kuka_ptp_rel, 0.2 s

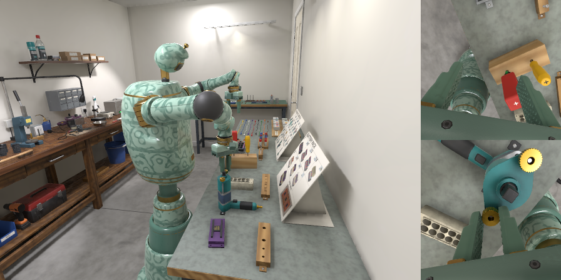R joints 108 37 -120 131 107 -79 165, 325 -147 167, 0 -1 -100, -77 -64 0, 21. L joints 106 85 -85 121 148 -131 -42, 335 406 325, 0 0 -100, 81 -59 0, 68. Torso joints 422. Base. Camera 419 -1145 613, -15 94 -29, 99 14 -4

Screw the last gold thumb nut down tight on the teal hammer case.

R: PTP_REL {A1 -0.08, A2 0.17, A3 0.08, A4 -0.31, A5 0.55, A6 0.10, A7 -0.38}
R: GRIP(31.0)
